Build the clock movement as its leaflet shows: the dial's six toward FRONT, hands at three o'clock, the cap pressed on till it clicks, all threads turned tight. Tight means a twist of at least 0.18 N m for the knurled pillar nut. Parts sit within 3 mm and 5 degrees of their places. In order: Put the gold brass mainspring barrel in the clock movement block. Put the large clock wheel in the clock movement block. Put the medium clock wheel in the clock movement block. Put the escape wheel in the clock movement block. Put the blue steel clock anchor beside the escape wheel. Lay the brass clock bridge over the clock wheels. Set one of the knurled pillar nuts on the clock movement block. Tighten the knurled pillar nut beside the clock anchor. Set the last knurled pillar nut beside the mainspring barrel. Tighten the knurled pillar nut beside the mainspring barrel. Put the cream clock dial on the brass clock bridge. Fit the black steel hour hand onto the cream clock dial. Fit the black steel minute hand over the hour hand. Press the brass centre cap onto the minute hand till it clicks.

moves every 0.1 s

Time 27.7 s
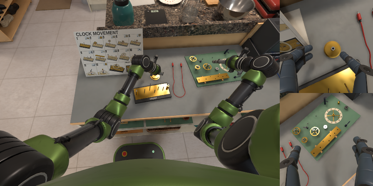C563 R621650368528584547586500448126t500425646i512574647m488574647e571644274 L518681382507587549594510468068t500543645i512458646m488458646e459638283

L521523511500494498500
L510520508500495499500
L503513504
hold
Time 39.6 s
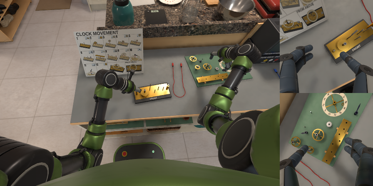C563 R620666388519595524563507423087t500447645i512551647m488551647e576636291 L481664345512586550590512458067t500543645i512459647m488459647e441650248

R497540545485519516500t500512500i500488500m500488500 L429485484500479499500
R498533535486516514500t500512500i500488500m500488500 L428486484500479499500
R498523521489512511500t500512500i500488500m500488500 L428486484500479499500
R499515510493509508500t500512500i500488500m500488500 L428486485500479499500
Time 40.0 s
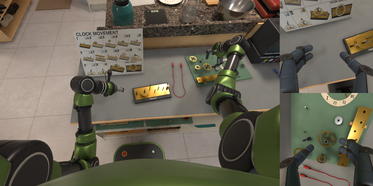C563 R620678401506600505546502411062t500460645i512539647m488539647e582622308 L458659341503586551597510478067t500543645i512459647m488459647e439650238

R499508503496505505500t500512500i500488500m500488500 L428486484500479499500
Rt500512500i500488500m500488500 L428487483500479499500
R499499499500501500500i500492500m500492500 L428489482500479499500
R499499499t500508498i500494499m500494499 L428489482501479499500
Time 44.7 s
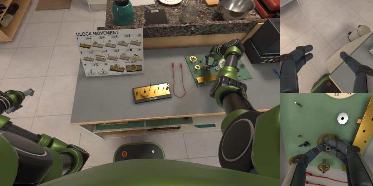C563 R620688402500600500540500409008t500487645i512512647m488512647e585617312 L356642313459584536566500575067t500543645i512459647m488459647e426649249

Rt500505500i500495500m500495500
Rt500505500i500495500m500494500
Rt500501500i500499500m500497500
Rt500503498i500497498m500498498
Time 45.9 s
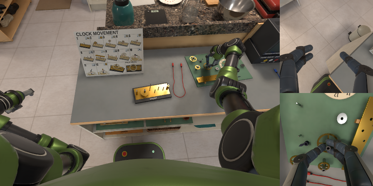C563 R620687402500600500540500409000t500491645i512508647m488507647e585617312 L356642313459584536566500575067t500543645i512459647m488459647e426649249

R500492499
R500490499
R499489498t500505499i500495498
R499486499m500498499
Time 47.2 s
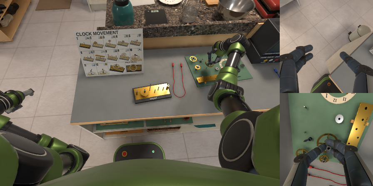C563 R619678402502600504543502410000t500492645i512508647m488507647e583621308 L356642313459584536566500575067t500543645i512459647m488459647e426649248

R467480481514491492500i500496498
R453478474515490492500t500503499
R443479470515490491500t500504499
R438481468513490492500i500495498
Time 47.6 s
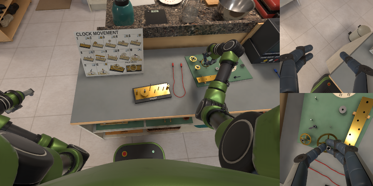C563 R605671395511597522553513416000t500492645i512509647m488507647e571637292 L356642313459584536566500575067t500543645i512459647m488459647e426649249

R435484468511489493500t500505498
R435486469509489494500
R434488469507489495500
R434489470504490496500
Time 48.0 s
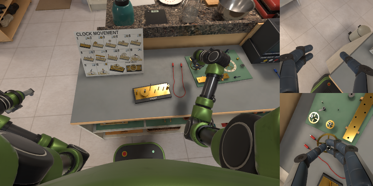C563 R582666385516592535565517426000t500492645i512509647m488507647e559646275 L356642314459584536566500575067t500543645i512459647m488459647e427649249

R435490470502490497500
R435490470499490498500
R435490470497490499500
R435490470495490499500
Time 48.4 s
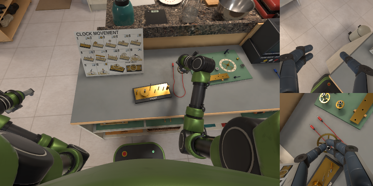C563 R559662375515592537574515434000t500492645i512509647m488507647e552649264 L356642314459584536566500575067t500543645i512459647m488459647e427649249

R436490471493490500500
R436490471490490500500
R436490472487490501500
R436491473484490501500
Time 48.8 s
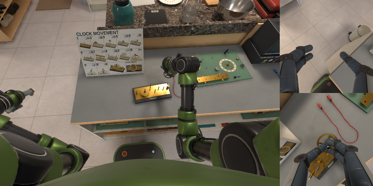C563 R536659365512595529582508443000t500492645i512509647m488507647e549649263 L356642314459584536566500575067t500543645i512459647m488459647e427649249

R439493474482491501500
R446498478481491501500
R456503482481492501500
R471506488483493501500
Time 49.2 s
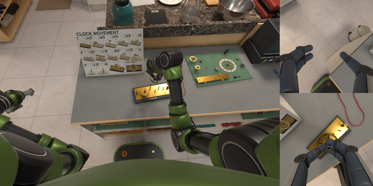C563 R518658357509599512587498450000t500492645i512509647m488507647e545647271 L356642314459584536566500575067t500543645i512459647m488459647e427649249

R485508494487495501500
R495506497492497501500
hold
hold
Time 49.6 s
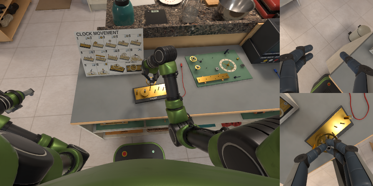C563 R512660354508600498589492456000t500492645i512509647m488507647e543646276 L356642314459584536566500575067t500543645i512459647m488459647e427649249

hold
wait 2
R501499500
R502499500
hold
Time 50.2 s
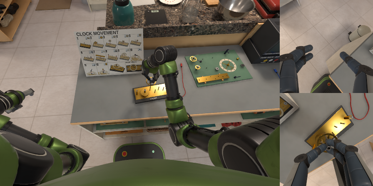C563 R512660354508600497590492456000t500492645i512509647m488507647e543646276 L356642314459584536566500575067t500543645i512459647m488459647e427649249

hold
R501500499t500504499
Rt500503499i500496499m500498499
hold
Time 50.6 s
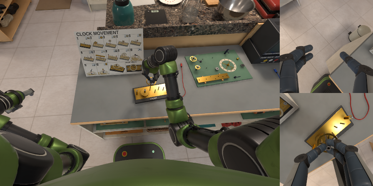C563 R512660355508600497590492456000t500492646i512509647m488507647e543646276 L356642314459584536566500575067t500543645i512459647m488459647e427649249

hold
R501500500
R501502500
R501504500
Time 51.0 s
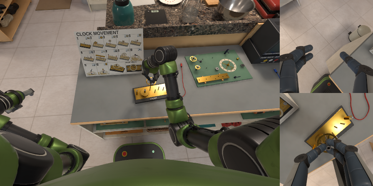C563 R512661355508600497590492456000t500492646i512509647m488507647e543646276 L356642314459584536566500575067t500543645i512459647m488459647e427649249

R501506499
R501506499
R501505499
R501503499
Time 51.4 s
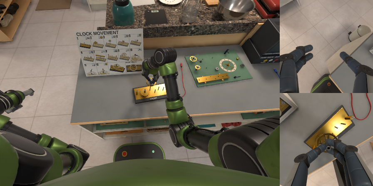C563 R512663355508600497590492456000t500492646i512509647m488507647e543646275 L356642314459584536566500575067t500543645i512459647m488459647e427649249

hold
hold
hold
R501504499
R501510499
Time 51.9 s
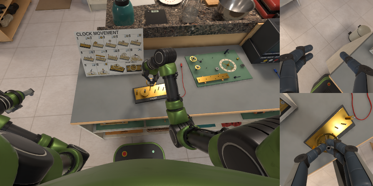C563 R512664355508600497590492456000t500492646i512509647m488507647e543646274 L356642314459584536566500575067t500543645i512459647m488459647e427649249

R501517499
R501521499
R501525499
R501527499
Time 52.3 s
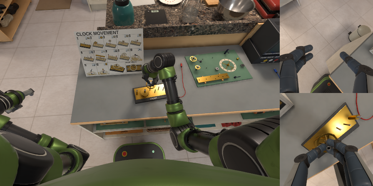C563 R512671355508600497590492456000t500492646i512509647m488507647e544647272 L356642314459584536566500575067t500543645i512459647m488459647e427649249

R500528499
R500528499
R501525499
R501521499
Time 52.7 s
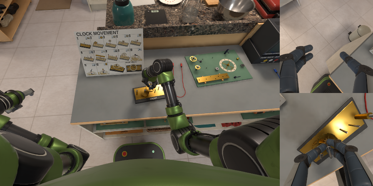C563 R512682355508600497590491456000t500492646i512509647m488507647e545648269 L356642314459584536566500575067t500543645i512459647m488459647e427649249

R501515499
R501511499
R501506499
hold
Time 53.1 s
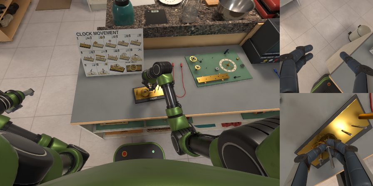C563 R512686355508600497590492456000t500492646i512509647m488507647e545648267 L356642314459584536566500575067t500543645i512459647m488459647e427649249

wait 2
Ri500496498
Rt500500499i500499498m500502499
Rt500493500i500505499m500508500
Rt500489500i500509499m500511500
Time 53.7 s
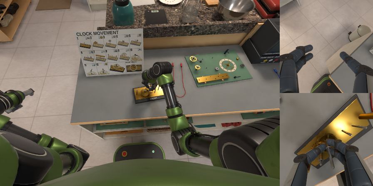C563 R512686355508600497590492456002t500490645i512510647m488508646e545648267 L356642314459584536566500575067t500543645i512459647m488459647e427649249

Rt500489500i500510500m500511501
Rt500493500
Ri500503500m500503500
hold
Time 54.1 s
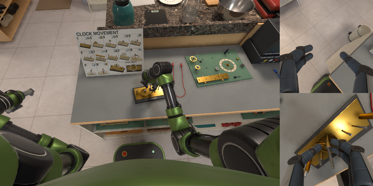C563 R512686355508600497590492456022t500480645i512519646m488519647e545648267 L356642314459584536566500575067t500543645i512459647m488459647e427649249

R500498499
R500490499
R501480499
R501467499
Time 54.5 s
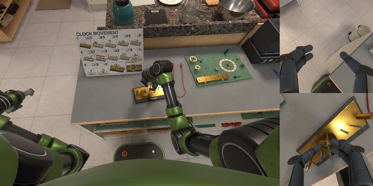C563 R512683355508600497590492456022t500480645i512519646m488519646e545648268 L356642314459584536566500575067t500543645i512459647m488459647e427649249

R502457499500501500500
R504451501504504501500
R510453505509507502500
R525465515515512503500
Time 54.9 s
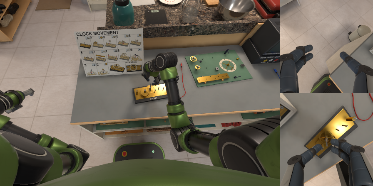C563 R514666356506600504587496451022t500480645i512519646m488519646e545648270 L356642314459584536566500575067t500543645i512459647m488459647e427649249

R540480526520515503500
R551495535520517503500
R555504539519517503500
R557510540516516503500
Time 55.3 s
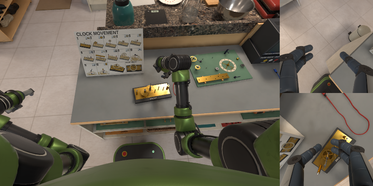C563 R531664369505597525575513435022t500480645i512519646m488519646e548649266 L356642314459584536566500575067t500543645i512459647m488459647e427649249

R557511541514516502500
R557511541511516502500
R556511542508516503500
R556511542504516503500
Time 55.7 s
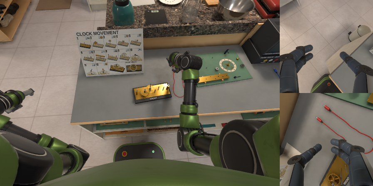C563 R551668384508593535561524424022t500480645i512519646m488519646e551648268 L356642314459584536566500575067t500543645i512459647m488459647e427649249

R556511543502516504500
R556511543499517504500
R555511543496517504500
R555511543493517505500
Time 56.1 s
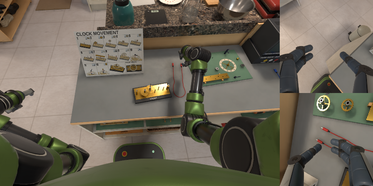C563 R571672399509595531543524413022t500480645i512519646m488519646e556644282 L356642314459584536566500575067t500543645i512459647m488459647e427649249

R555511544491516506500
R555511544488517507500
R552512542486517507500
R545512536486516507500
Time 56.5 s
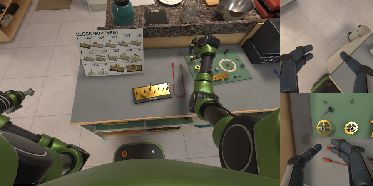C563 R590677414506599515522513403022t500480645i512519646m488519646e565632303 L356642314459584536566500575067t500543645i512459647m488459647e427649249

R535512527487515506500
R522511517489512505500
R511509508492509504500
R504505502495505502500
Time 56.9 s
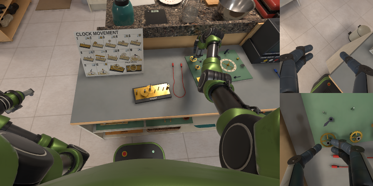C563 R597681420500600501508501400022t500480645i512519646m488519646e572615319 L356642313459584536566500575067t500543645i512459647m488459647e427649248

hold
hold
hold
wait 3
R499498498
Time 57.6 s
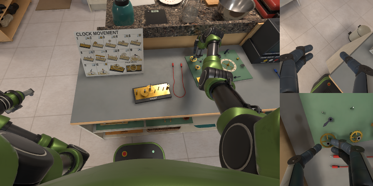C563 R597681420500600500507500400022t500480645i512519646m488519646e572613321 L356642313459584536566500575067t500543645i512459647m488459647e427649248

hold
hold
R499499498
hold
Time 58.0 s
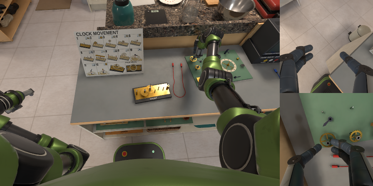C563 R597681420500600500507500400022t500480645i512519646m488519646e572613320 L356642313459584536566500575067t500543645i512459647m488459647e427649248

hold
R500503499
R500507498
R500512498
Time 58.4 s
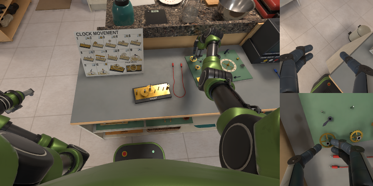C563 R597682420500600500507500400022t500480645i512519646m488519646e572613321 L356642313459584536566500575067t500543645i512459647m488459647e427649248

R500513498
R500512499
R500509499
hold
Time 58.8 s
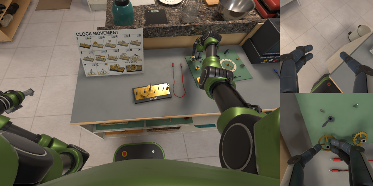C563 R597687420500600500507500400022t500480645i512519646m488519646e573612322 L356642313459584536566500575067t500543645i512459647m488459647e427649248

R500501499
hold
hold
Rt500504500i500497500m500496500
Rt500505500i500496500m500495500
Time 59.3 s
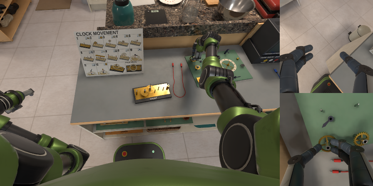C563 R597687420500600500507500400021t500480645i512518646m488518646e573611322 L356642313459584536566500575067t500543645i512459647m488459647e427649248

Rt500505500i500496500
Rt500505500i500496500m500495500
Rt500505500i500496500m500495500
Rt500505500i500496500m500495500
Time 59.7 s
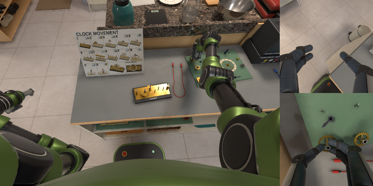C563 R597687420500600500507500400008t500487645i512513646m488511647e573611322 L356642313459584536566500575067t500543645i512459647m488459647e427649248

Rt500505500i500496500m500495500
Rt500505500i500496500m500495500
Rt500503500i500496500m500495500
Rt500499500i500495500m500495500
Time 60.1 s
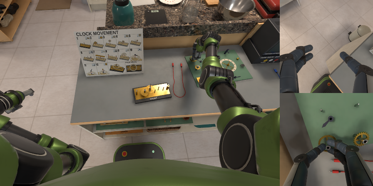C563 R597687420500600500507500400002t500491646i512510647m488508647e573611322 L356642313459584536566500575067t500543645i512459647m488459647e427649248

Ri500495500
Rt500503499i500499500m500497499
Rt500507498i500498499m500496498
Rt500508497i500498498m500496497
